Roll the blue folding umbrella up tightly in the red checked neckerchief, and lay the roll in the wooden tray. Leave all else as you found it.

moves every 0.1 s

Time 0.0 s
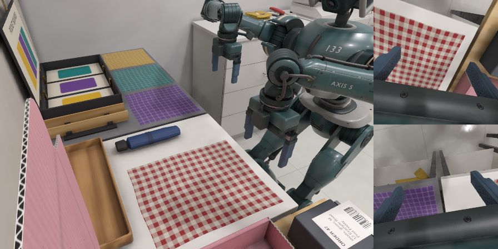C535 R533602469500600500548500413110e526559543 L546604368499600500549501413110e620562358

hold
B504501503
B514503511
B527507521
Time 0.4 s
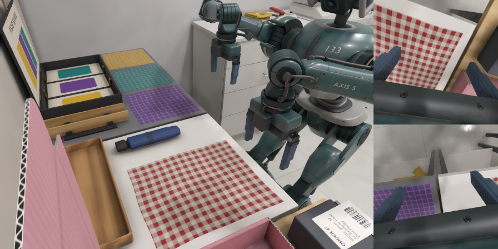C535 R531602465500600499550500414110e524559540 L546604364499600500551501414110e620562356

B540511531
B549513539
B556515544
B559516546
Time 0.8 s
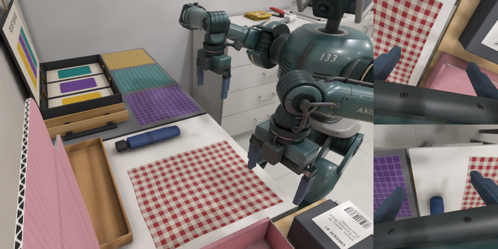C535 R517602436500600500560500420110e504559512 L545604338499600500561501420110e619562340

B559517546
B555516544
B549513539
B539510531
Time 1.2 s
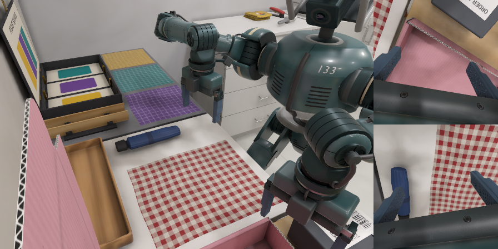C535 R507602404500600500570500428110e483559476 L547604310499600500570501429110e621562321

B527507522
B513504511
hold
hold
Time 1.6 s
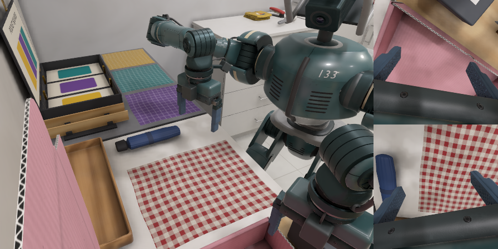C535 R506602396500600500572500430110e478559464 L548604304499600500572501431110e622562315

hold
hold
hold
hold
R494501504500502500500 L502501509500511500493
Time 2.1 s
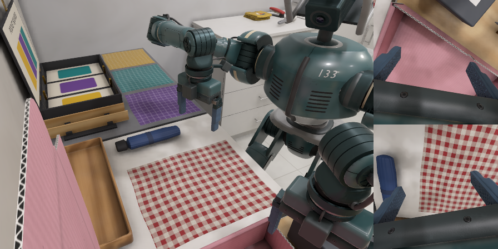C535 R506602397500600500572500430110e478559465 L548604304499600500571501430110e622562315

R487503508500504500493 L503501520500524500479
R479506513500506500500 L505502531500537500500
R472508517500508500492 L507502538500547499476e507501499
R467510521500510500500 L507503543500552499500e506501499
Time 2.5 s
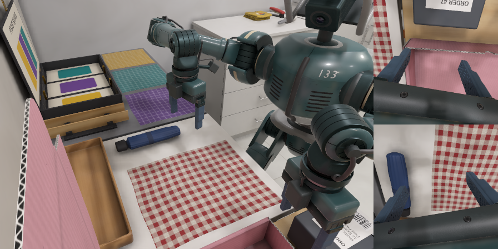C535 R496605403500600500564500423097e477562473 L551605318500600499519500402076e625563315

R465511522500511500494 L507503543501552499480e502502499
R465513522500511500500 L507504542501552499500e500503499
R466514521500511500495 L507504543501553500481e498502500
R468514520500510501500 L507504544501552500500
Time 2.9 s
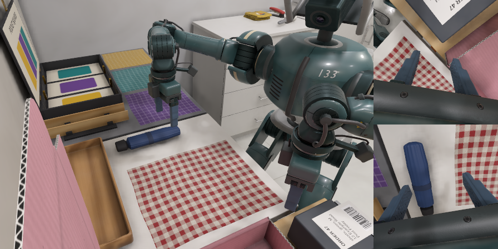C535 R481610413501600499551499414086e478568485 L554607337500600500444500417047e625564314

R471513518500509501500 L507504541501550500488
R478510513500507500500 L506503532500540500500
R486507509500504500500 L504502523500529500500
R493503504 L502501512501515499500
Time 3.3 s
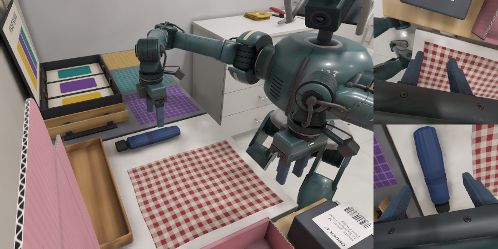C535 R473615419500600500543499410086e479571492 L556608350500600500409500458040e622566314

R498501501 L500501504501505499500
hold
hold
hold
hold
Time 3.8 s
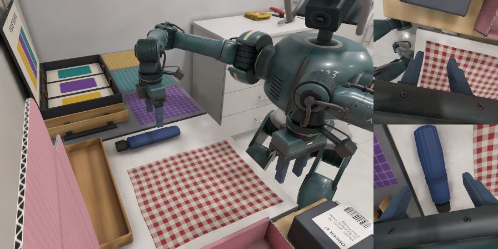C535 R473615419500600500543500410086e479571492 L556608350500600500409500459040e621566315

R494512498501501500500
R489525497501502500496
R488535497
R490538497500501500497e499507500
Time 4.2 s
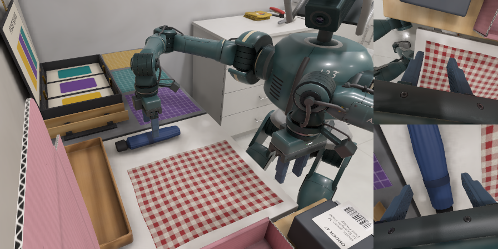C535 R469626418500600501541501409079e478574491 L556608350500600500409500459040e621566315

R494535498
R498528499
R500516500
hold
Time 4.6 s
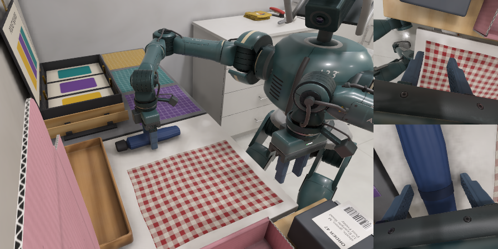C535 R468636417500600501541501409079e478577490 L556608350500600500409500459040e621566315

hold
R501500500500500500489
hold
R500500500
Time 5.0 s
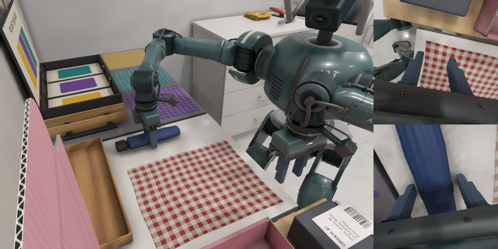C535 R468636417500600501541501409068e478577490 L556608350500600500409500459040e621566315

hold
R500500500500500500478
hold
hold
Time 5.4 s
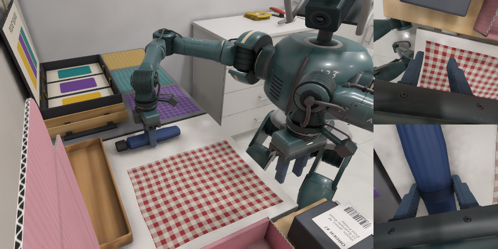C535 R468636417500600501541501409053e478577490 L556608350500600500409500459040e621566315

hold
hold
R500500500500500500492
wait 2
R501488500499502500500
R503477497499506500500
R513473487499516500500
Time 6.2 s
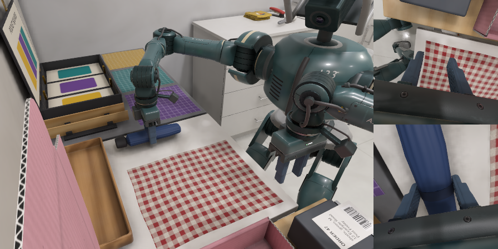C535 R468631417500600500537500407053e478576491 L556608350500600500409500459040e621566315

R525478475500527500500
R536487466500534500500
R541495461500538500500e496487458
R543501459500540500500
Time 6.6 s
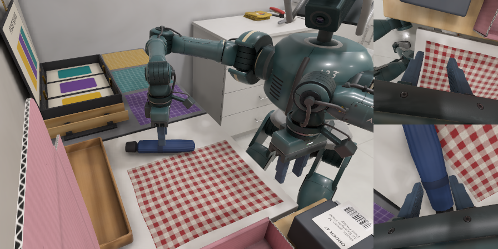C535 R482625403500600500491500400045e476571477 L556608350500600500409500459040e621566315

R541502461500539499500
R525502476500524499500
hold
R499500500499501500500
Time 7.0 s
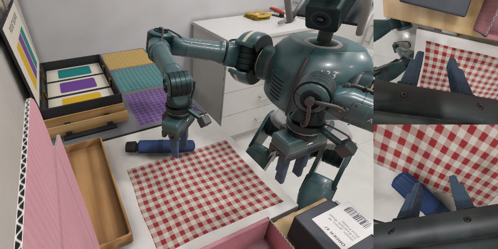C535 R493626392500600500456500410045e476569464 L556608350500600500409500459040e621566315

hold
R500500500
R500500500500500500511
R496496506500494500500
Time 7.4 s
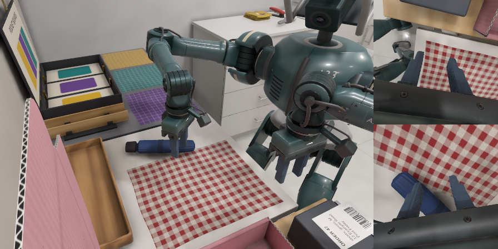C535 R493625392500600500456500410049e476569465 L556608350500600500409500459040e621566315

R491490514500487500525
R486485521500480500500
R483482525500475500520
R484483524500477500500
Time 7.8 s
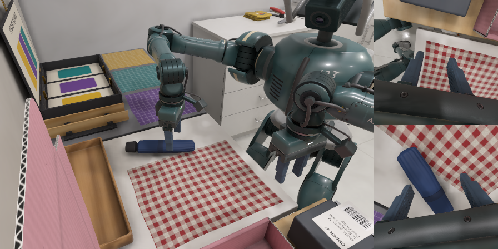C535 R487620400500600499482499402083e476569474 L556608350500600500409500459040e621566315

R488486519501481500500
R493492511501488500500
R497497504
hold
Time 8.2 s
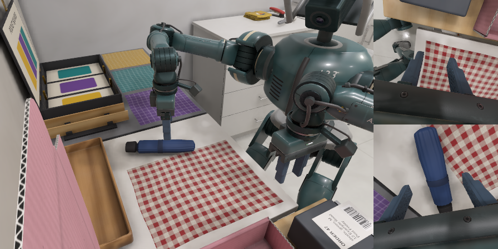C535 R484616406500600500501500400085e476569479 L556608350500600500409500459040e621566315

hold
R493511500
R487523500500500500497
R486533501
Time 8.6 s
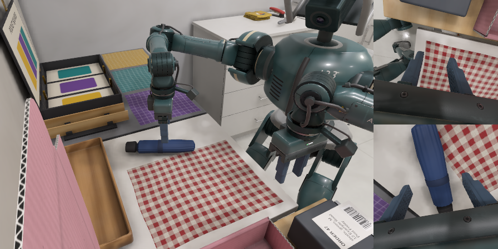C535 R481621406500600500501500400082e476571480 L556608350500600500409500459040e621566315

R489536500500499500500e499509502
R493533500
R497527500
R500515500
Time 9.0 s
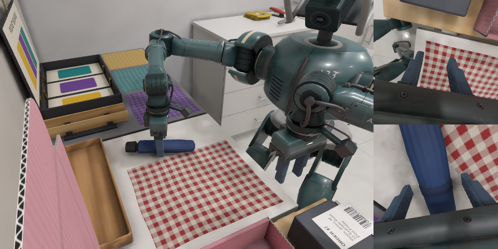C535 R478634406500600500502500400082e476575480 L556608350500600500409500459040e621566315

R501505500500500500497
hold
R500500500500500500488
hold
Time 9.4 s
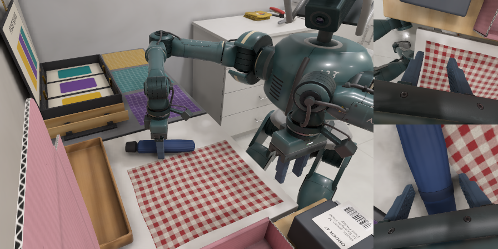C535 R478636406500600500502500400070e476575480 L556608350500600500409500459040e621566315

hold
hold
R500500500500500500478
hold
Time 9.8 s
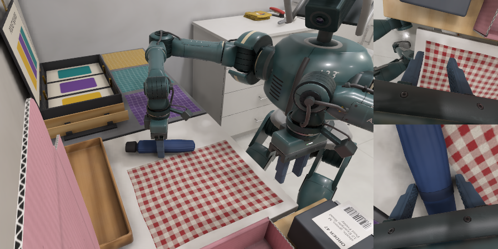C535 R478636406500600500502500400059e476575480 L556608350500600500409500459040e621566315

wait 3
R500500500500500500492
hold
hold
R500489500500502500500
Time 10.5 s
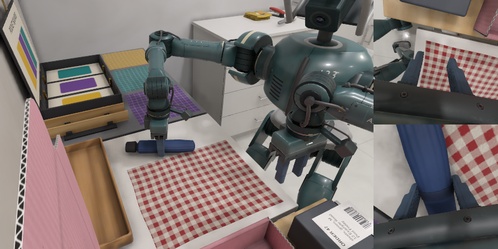C535 R478636406500600500502500400053e476576480 L556608350500600500409500459040e621566315

R503478497500505500500
R513473487500514500500
R525478477500524500500
R534487468500532500500
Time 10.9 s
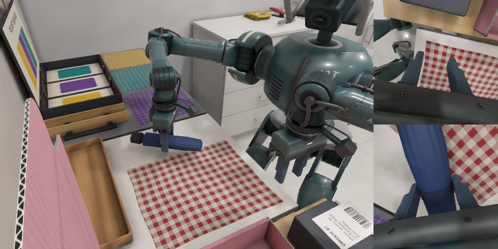C535 R485626399500600500475500403053e476572475 L556608350500600500409500459040e621566315

R539496463500535500500
R542500460500538500500e506488450
R542501460500540500500
R540501462499540500500
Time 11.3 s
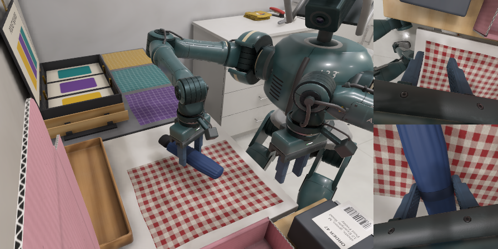C535 R503626382500600501427500432053e477567454 L556608350500600500409500459040e621566315

R535504467499537500500
R525510476499526500500
R515516486500514500500
R507520493
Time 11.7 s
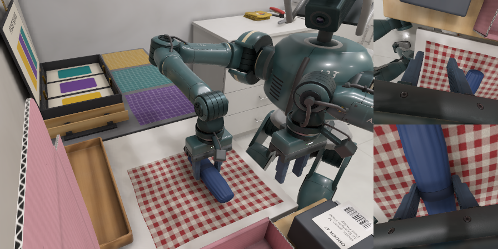C535 R512631372500600500409500459053e482568440 L556608350500600500409500459040e621566315

R503520498
R501512499
R500504500500500500513
hold
hold
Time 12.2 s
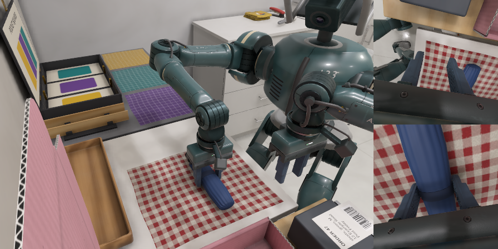C535 R513636372500600500409500459053e482570439 L556608350500600500409500459040e621566315

hold
hold
hold
hold
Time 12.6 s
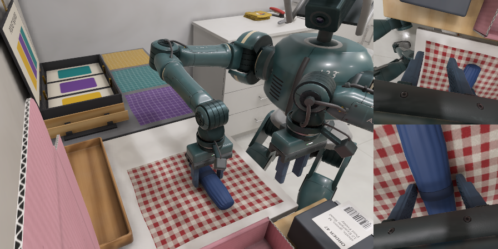C535 R513635372500600500409500459066e482570439 L556608350500600500409500459040e621566315

hold
R500486500 L499505504
R501473503500500500496 L498511508
R507470517 L497519514
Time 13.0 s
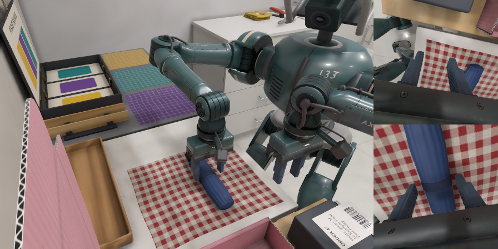C535 R513628373500600500409500459062e482568440 L556611352500600500409500459040e620567315

R514477534500500500488e494484525 L496526518
R519489548e492488532 L496529519
R522500556500501500488 L496528516
R523506556 L497525511
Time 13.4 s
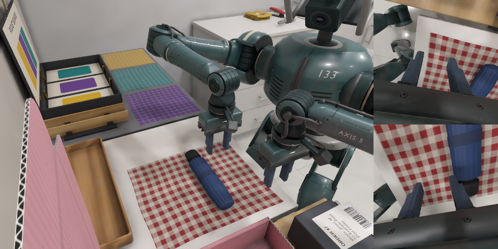C535 R522624394500600499408499460041e479563452 L554624360501600500409501459040e615572315

R523509552501500500497 L498523507
R520515540 L499522504
R515521527 L500521502
R512524515 L500518501
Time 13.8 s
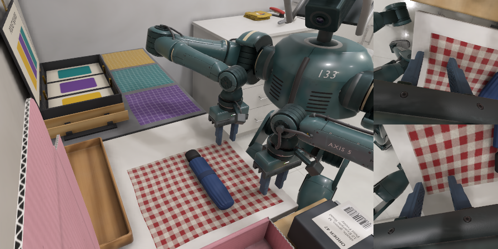C535 R530631409499600500409499459040e477566460 L554633361501600500409501459040e613577315

R509522508 L500514501
R505514503 L500508500
R502505501
hold
hold
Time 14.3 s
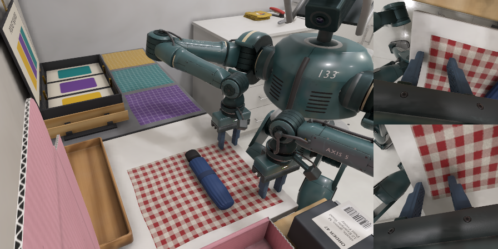C535 R532636410500600500409500459040e476569458 L554636361501600500409500459040e612579315

hold
R498501499 L498501499
R497501498 L496501498
R497501499
R499501499 L499502500
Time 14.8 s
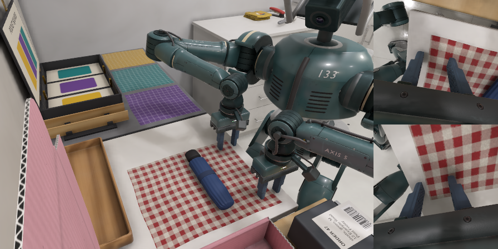C535 R531636410500600500409500459040e476569459 L553636361500600500409500459040e612579315

R500502500 L499502500
R500502500
hold
hold
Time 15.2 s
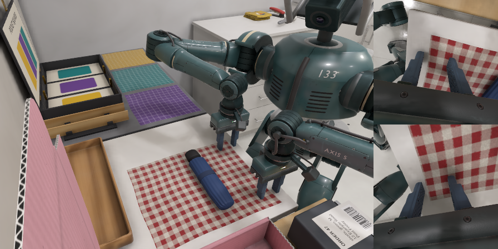C535 R531637410500600500409500459040e476569458 L552636361500600500409500459039e612579315

R500501500500500500460 L500501500500500500460
hold
hold
hold
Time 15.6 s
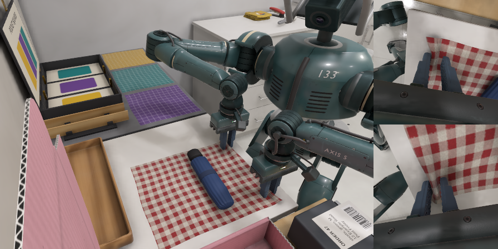C535 R531637409499600500409499460012e476569458 L552636361500600500409500459014e612579315

hold
hold
hold
hold
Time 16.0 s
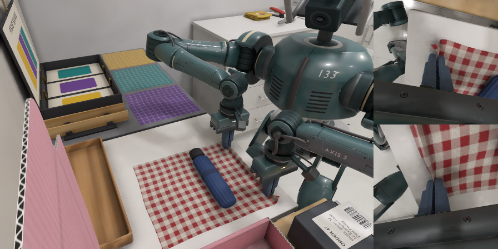C535 R531637409499600500409499459002e476569458 L552636361500600500409500459002e612579315

hold
hold
R495491498498500497500 L496491497504500500500
R489480495496500494500 L490480494507500499500
R481471492496500492500 L482471491508500498500
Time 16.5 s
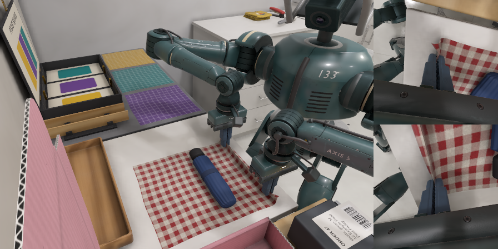C535 R529633408504600497409502460002e476569464 L550632359500600505409502459002e613578315

R476467490497500491500 L476468489509500496500
R471469487500500490500 L471470486508500493500
R467475485504500489500 L468476484506500491500
R464487483505500489500 L464488483504500490500
